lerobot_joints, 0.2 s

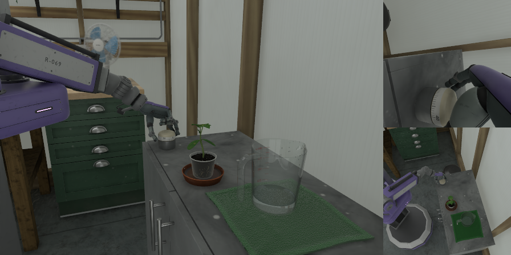R joints -86 69 18 -55 -52 35, 228 523 847, 55 -24 -80, 39 92 -1, 78, tips 15 1 122, 24 94 122, 6 95 123, -8 31 78, -18 32 70. Torso joints 698. Camera 738 -324 1183, -41 86 -30, 90 43 0
{"j1.pos": -85.5, "j2.pos": 68.8, "j3.pos": 18.3, "j4.pos": -54.9, "j5.pos": -51.9, "j6.pos": 34.6, "grip.pos": 84, "thumb_x.pos": 15.1, "thumb_y.pos": 1.4, "thumb_z.pos": 121.6, "index_x.pos": 23.6, "index_y.pos": 93.8, "index_z.pos": 121.5, "middle_x.pos": 6.2, "middle_y.pos": 94.6, "middle_z.pos": 123.2, "ring_x.pos": -8.5, "ring_y.pos": 31.1, "ring_z.pos": 78.1, "little_x.pos": -18.0, "little_y.pos": 32.1, "little_z.pos": 70.0, "t1.pos": 698.2}

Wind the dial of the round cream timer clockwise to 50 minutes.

{"j1.pos": -85.4, "j2.pos": 68.8, "j3.pos": 16.8, "j4.pos": -54.8, "j5.pos": -51.2, "j6.pos": 34.4, "grip.pos": 84, "thumb_x.pos": 15.3, "thumb_y.pos": 1.4, "thumb_z.pos": 121.6, "index_x.pos": 23.6, "index_y.pos": 94.1, "index_z.pos": 121.3, "middle_x.pos": 6.2, "middle_y.pos": 94.5, "middle_z.pos": 123.3, "ring_x.pos": -8.5, "ring_y.pos": 30.9, "ring_z.pos": 77.5, "little_x.pos": -17.8, "little_y.pos": 32.4, "little_z.pos": 70.5, "t1.pos": 698.2}
